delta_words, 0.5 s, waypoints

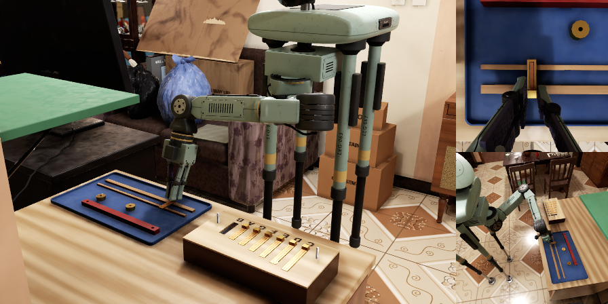R -159 574 1186, -18 95 -25, -81 0 58, 13. Base. Camera 612, 0 35 93, 100 0 0

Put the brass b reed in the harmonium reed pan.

R right 5 up 23 near 6 close 13 B500500500
